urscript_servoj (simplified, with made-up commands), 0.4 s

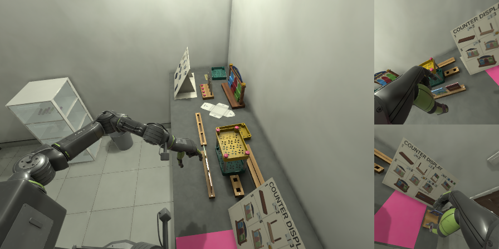R joints 104 31 -95 96 67 -82 76, 565 -111 291, -1 -1 -100, 99 -16 -1, 39, tips 15 20 124, 23 74 125, 7 74 125, -10 40 66, -21 39 59. L joints 77 56 -68 101 54 -72 56, 583 276 252, 11 -9 -99, -98 -17 -9, 48, tips 15 -3 125, 15 -90 126, 6 -43 73, -10 -40 65, -21 -39 59. Torso joints 452. Base. Camera 570 -192 925, 2 72 -69, 99 -11 -8
right: servoj([1.8192, 0.5365, -1.6546, 1.6694, 1.1692, -1.4293, 1.3250])
right: rq_move(151)
right: set_thumb([0.015, 0.020, 0.124])
right: set_index([0.023, 0.074, 0.125])
right: set_middle([0.007, 0.074, 0.125])
right: set_ring([-0.010, 0.040, 0.066])
right: set_little([-0.021, 0.039, 0.059])
left: servoj([1.3460, 0.9711, -1.1836, 1.7584, 0.9478, -1.2635, 0.9828])
left: rq_move(126)
left: set_thumb([0.015, -0.003, 0.125])
left: set_index([0.015, -0.090, 0.126])
left: set_middle([0.006, -0.043, 0.073])
left: set_ring([-0.010, -0.040, 0.065])
left: set_little([-0.021, -0.039, 0.059])
set_torso([0.452])
set_base([0.000, 0.000, 0.0000])

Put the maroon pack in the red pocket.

right: rq_move(150)
right: set_ring([-0.010, 0.040, 0.065])
left: servoj([1.2741, 0.9027, -1.1879, 1.7500, 0.7362, -1.3342, 1.3467])
left: rq_move(105)
left: set_thumb([0.015, 0.002, 0.124])
left: set_index([0.015, -0.095, 0.125])
left: set_middle([0.006, -0.043, 0.074])
left: set_ring([-0.010, -0.040, 0.066])
left: set_little([-0.021, -0.040, 0.059])
set_base([0.000, 0.000, 0.0001])
